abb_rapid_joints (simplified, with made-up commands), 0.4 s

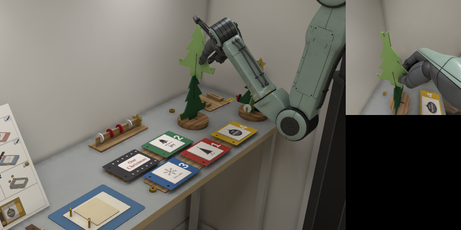R joints 60 1 132 -42 -94 86, 189 -476 252, 23 -56 -80, -89 -45 6, 0, tips 20 45 148, 31 63 150, 8 62 149, -13 52 67. Torso joints 725. Camera 979 1017 862, -37 -82 -44, -92 39 5
MoveAbsJ [60.4,0.9,131.8,-41.6,-94.5,86.2], v10, fine, tool0;
g_MoveTo 0.0;
Set_thumb [20.1,45.3,148.4];
Set_index [30.9,62.8,149.5];
Set_middle [7.9,62.4,149.5];
Set_ring [-13.5,51.9,67.3];
Set_torso [724.9];

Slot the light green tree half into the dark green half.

MoveAbsJ [55.8,-3.6,129.4,-49.1,-89.5,90.8], v80, fine, tool0;
Set_thumb [22.6,69.4,138.9];
Set_index [27.3,50.9,144.6];
Set_middle [7.3,50.7,143.1];
Set_ring [-13.5,52.0,67.3];
